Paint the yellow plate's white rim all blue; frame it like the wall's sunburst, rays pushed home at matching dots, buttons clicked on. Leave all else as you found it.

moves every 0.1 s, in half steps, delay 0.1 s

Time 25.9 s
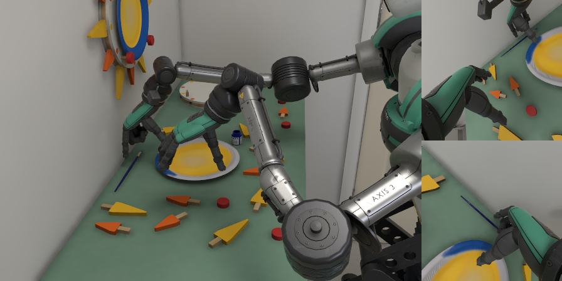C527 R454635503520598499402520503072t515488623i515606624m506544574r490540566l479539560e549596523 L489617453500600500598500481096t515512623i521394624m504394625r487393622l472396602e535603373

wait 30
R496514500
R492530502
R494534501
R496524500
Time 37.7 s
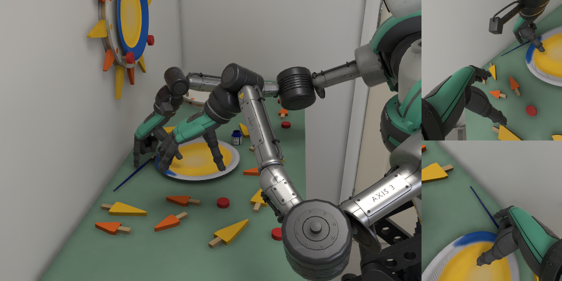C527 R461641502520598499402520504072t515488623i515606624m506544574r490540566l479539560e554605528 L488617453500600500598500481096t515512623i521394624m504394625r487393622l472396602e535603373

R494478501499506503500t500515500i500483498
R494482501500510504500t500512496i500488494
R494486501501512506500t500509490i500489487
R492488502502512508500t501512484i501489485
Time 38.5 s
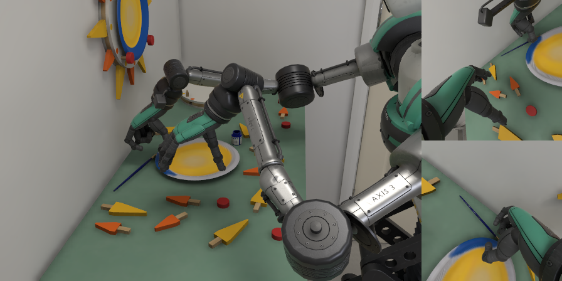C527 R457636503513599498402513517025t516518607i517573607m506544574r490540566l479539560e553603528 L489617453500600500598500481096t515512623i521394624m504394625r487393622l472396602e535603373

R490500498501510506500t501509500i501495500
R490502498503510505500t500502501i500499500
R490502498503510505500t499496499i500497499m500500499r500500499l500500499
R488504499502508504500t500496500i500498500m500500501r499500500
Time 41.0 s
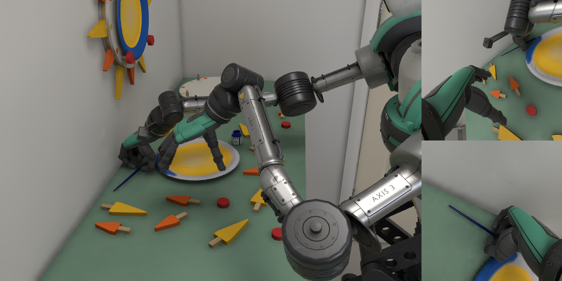C527 R448650501500600500409500541009t517530607i517565608m506543574r490540566l479539560e552605518 L489617453500600500598500481096t515512623i521394624m504394625r487393622l472396602e535603373

hold
R500504500
R500506500t500503500i500497500
Rt501505500i501495500
hold
Rt500503500i500495501
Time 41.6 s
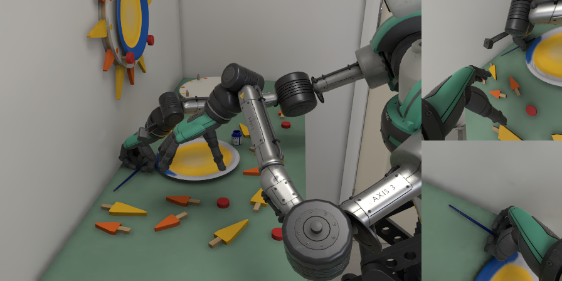C527 R448650501500600500409500541005t517533607i518562607m506543574r490540566l479539560e552605518 L489617453500600500598500481096t515512623i521394624m504394625r487393622l472396602e535603373

Ri500496501
Rt500501500i500495501
Rt500502500i501495500
Rt500503500i501495500
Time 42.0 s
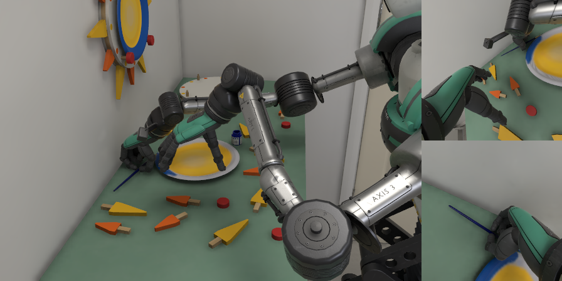C527 R448650501500600500409500541000t517535607i518557608m506543574r490540566l479539560e552605518 L489617453500600500598500481096t515512623i521394624m504394625r487393622l472396602e535603373

R502504499i501495500
Rt500498499i499500500
Rt500501498i500499499m500500499r500500499l500500499
Rt500503498i500497498m500500497r500500497l500500497
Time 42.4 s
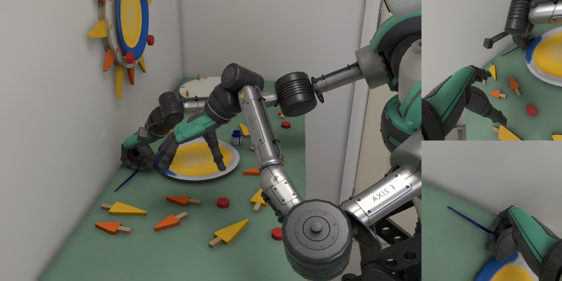C527 R448650501500600500409500541000t517535607i519554608m506543574r490540566l479539560e552605518 L489617453500600500598500481096t515512623i521394624m504394625r487393622l472396602e535603373

hold
R502504499m500500497r500500497
Rm500500497r500500497l501501498
Rt501503499m500500497l501501498
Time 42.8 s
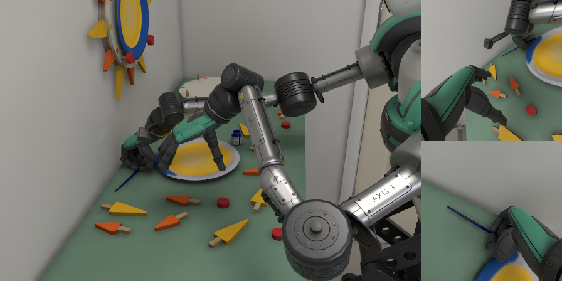C527 R448651501500600500409500541000t517536606i519554607m506544571r490540563l479539557e552605518 L489617453500600500598500481096t515512623i521394624m504394625r487393622l472396602e535603373

Ri501496499m500500497r500500497l501501498
Rm500500497r500500497l500500498
hold
R502506499m500500497r500501498l500500498
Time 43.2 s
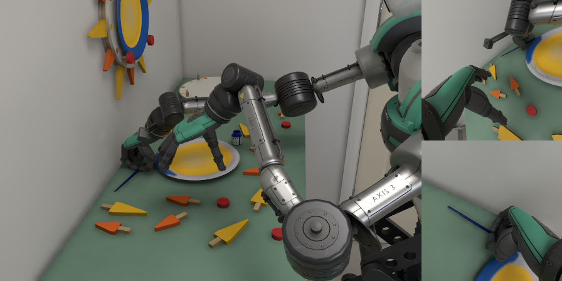C527 R448650501500600500409500541000t518536606i519554607m507544567r490540559l479540554e552605518 L489617454500600500598500481096t515512623i521394624m504394625r487393622l472396602e535603373

hold
hold
Rt501509495i502491495m500501501r499501500l500501500
Rt501510495i502490494r499501501l500500501
Rm500500502
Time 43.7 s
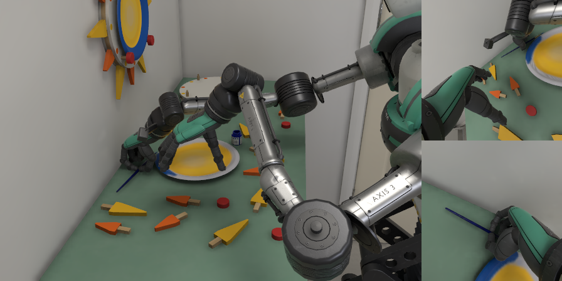C527 R448651501500600500409500541000t518537605i523553607m507544565r490541558l479541553e552605518 L489617454500600500598500481096t515512623i521394624m504394625r487393622l472396602e535603373

R500502500500498500500i498492495m500500502r500500502l500500502
R500498504i502490494
R500490504499496498500t502511495
R501482502499496498500i502489493
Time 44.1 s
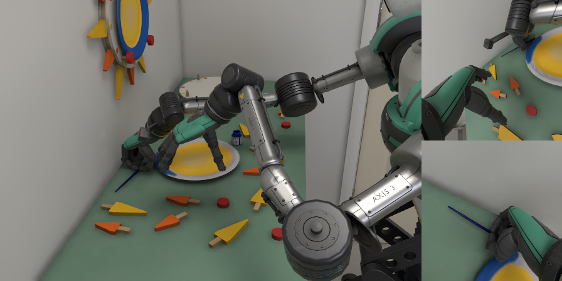C527 R448650501500600500409500540000t517537605i519553608m507544567r490541560l478541555e552605518 L489617453500600500598500481096t515512623i521394624m504394625r487393622l472396602e535603373

R502476499500496500500
R505464497500496500500t502512493i502488491
R509452500i502487490r500500499l501500499
R511444499500496500500
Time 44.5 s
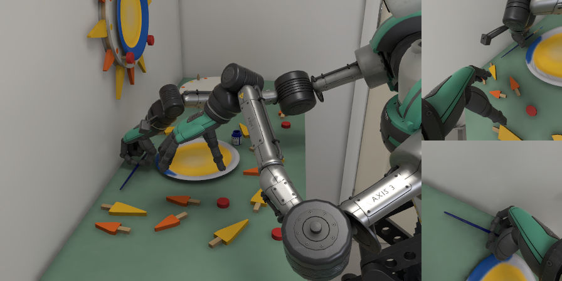C527 R449645501500600500407500538000t517538606i520553608m507544568r490541560l478541555e552605520 L488617453500600500598500481096t515512623i521394624m504394625r487393622l472396602e535603373

R513448498t502513493i502486490m500500499
R508466498
R504486498t502515492i503485489
hold
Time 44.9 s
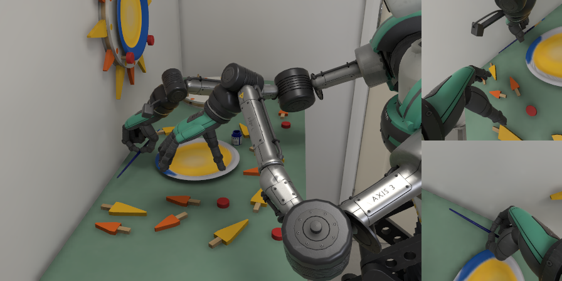C527 R451636501500600500407500536000t518538606i519553608m507544567r490541559l479541554e552604523 L489617453500600500598500481096t515512623i521394624m504394625r487393622l472396602e535603373

Rt503516491i504484488
hold
R504496505496498502500t503516490i504483486m500500499r500501499l500500499 L502504513500504500500
R514492515488494503500 L502510535500510500500
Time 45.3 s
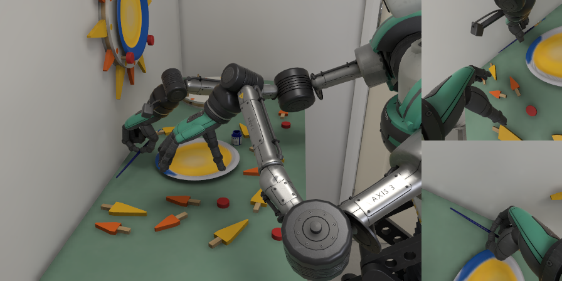C527 R451636500500600500407500536000t518538606i519553608m507544567r490541559l479541554e552604522 L488617454500600500598500481096t515512623i521394624m504394625r487393622l472396602e535603373

R526486530480492505500t502517490i504482486 L501520562500518500500
R536480542472488507500t503518489i505482485m500500499r500500499 L501528584500524500500
R543476548466486508500 L502534599500530500500
R545474551464484509500t503519488i505481484 L502534604501532502500
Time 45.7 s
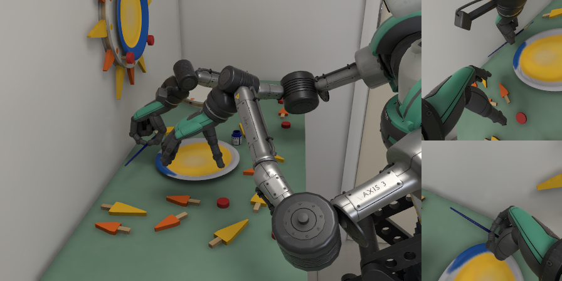C527 R456633506496599485405501530000t518538606i519553608m507544565r490542558l478541553e557609531 L489622467501600500595499468096t515512623i521394624m504394625r487393622l472396602e533604380

R545474551463484507500e553526563 L502534604501532502500
R544474550462482505500t503520487i505480483m500500499l500501499 L502534604501530502500
R544474550462482505500 L501536606502530499500e492498571
R544474550462484505500t503521487i505479482r500501499 L501536606502532499500
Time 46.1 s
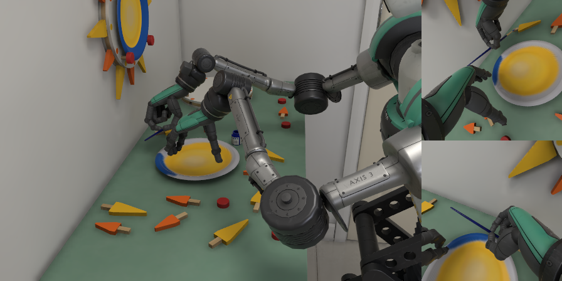C527 R465627515495592461402502518000t518538606i519553608m507544565r490542558l478541552e568615544 L489629488500600499585499448096t515512623i521394624m504394625r487393622l472396602e531606394

R545476551463484502500 L502534599503530501500
R544476550462484501500t503522486i505478481r500501499 L502530590503528501500
R544478545462484501500t503522485i505478480m500501499 L501524571501520502500
R546478540462484499500i506477479 L500516549501514502500
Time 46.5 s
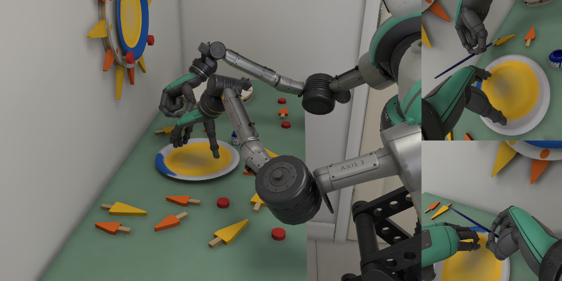C527 R474622524498579439400503507000t518538606i519554608m507544564r490543557l478542552e576618550 L489635507501600499573499432096t515512623i521394624m504394625r487393622l472396602e531605408

R548480534462482499500t504523484r500500499l500500499 L500508527503508501500
R549482532463482498500 L501502511
R549484527462484496500 L501500502
R552484524462484494500
